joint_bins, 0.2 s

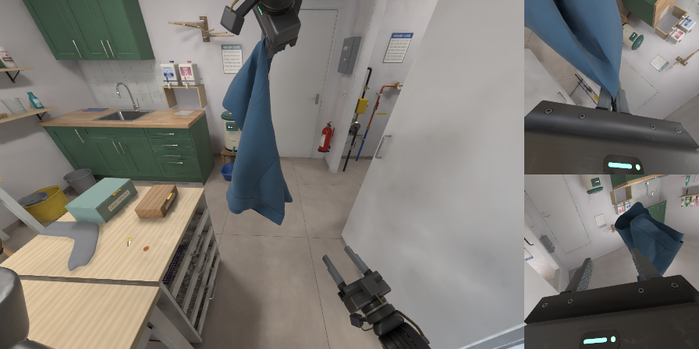R joints 35 48 -99 130 58 -14 24, 462 -129 1089, 82 57 9, -57 82 1, 69. L joints 156 -1 -122 74 -76 15 105, 613 119 1576, 79 25 -56, 38 52 77, 4. Torso joints 857. Base. Camera 138 20 1570, 80 19 -57, 23 -97 0

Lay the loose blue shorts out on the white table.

129 127 128 126 127 127 130 160 126 128 127 126 129 128 127 0 128 128 128 132
